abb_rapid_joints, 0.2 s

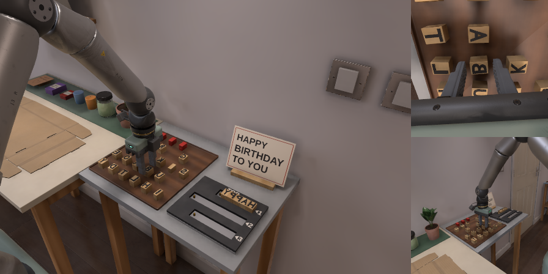R joints -19 37 -11 108 11 36 87, 526 87 35, 0 0 -100, 100 7 0, 38. Torso joints 496. Base. Camera 15 -483 645, 68 48 -56, 58 -81 2
MoveAbsJ [-18.9,36.7,-11.1,108.5,11.3,35.9,86.7], vmax, fine, tool0;
g_MoveTo 37.9;
Set_torso [495.7];
Set_base [0.0,0.0,0.0];

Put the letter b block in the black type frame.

MoveAbsJ [-18.7,37.5,-10.9,108.5,11.5,35.0,86.4], vmax, fine, tool0;
Set_base [0.0,-0.2,0.0];
